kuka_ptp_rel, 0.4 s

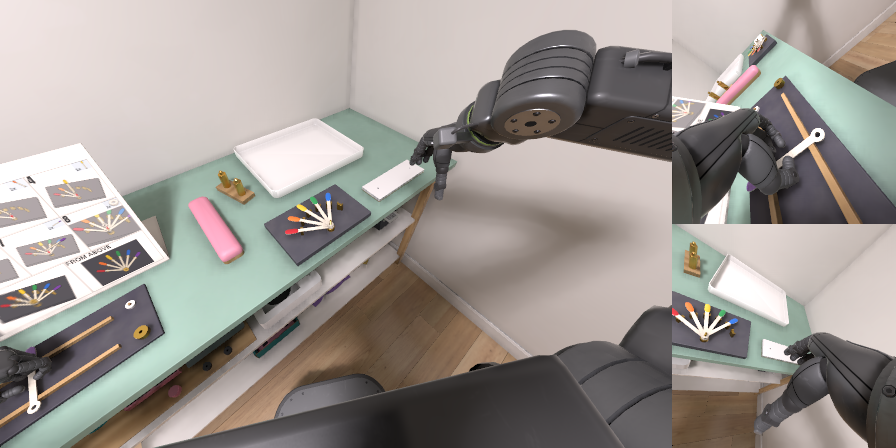R joints 144 70 -121 135 83 -75 64, 421 -238 1074, 0 0 -100, 100 0 0, 81, tips 13 -10 103, 18 89 104, 3 90 105, -11 90 102, -24 88 86. L joints 70 113 -100 98 138 -56 -95, 265 518 840, 0 0 -100, -58 81 0, 6, tips 15 -26 91, 15 -53 91, 6 -37 62, -9 -34 55, -18 -33 49. Torso joints 670. Base. Camera 127 -13 1335, 63 -12 -77, -18 -98 0

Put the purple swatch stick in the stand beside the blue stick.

L: PTP_REL {A1 0.03, A2 -0.20, A3 -0.58, A4 -0.12, A5 0.20, A6 0.43, A7 -0.44}
